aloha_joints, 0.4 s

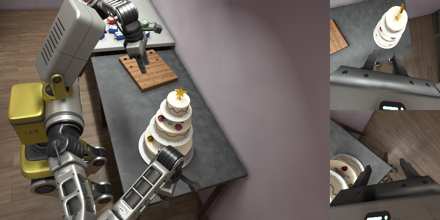R joints 117 84 -95 114 -85 106 -115, 358 -405 270, 12 -8 -99, -58 -82 -1, 80. L joints 137 20 -83 91 -60 97 -126, 360 11 479, 33 -14 -93, -40 -92 0, 44. Torso joints 342. Base. Camera 139 -684 1062, 30 60 -74, 95 -29 14
[2.396, 0.348, -1.449, 1.589, -1.055, 1.692, -2.191, 0.40, 2.051, 1.472, -1.655, 1.996, -1.488, 1.847, -2.004, 0.73, 0.342, 0.000, 0.000, 0.000]

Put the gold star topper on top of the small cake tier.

[2.407, 0.378, -1.436, 1.630, -1.030, 1.704, -2.171, 0.40, 2.052, 1.471, -1.654, 1.996, -1.487, 1.849, -2.003, 0.73, 0.341, 0.000, 0.000, 0.000]
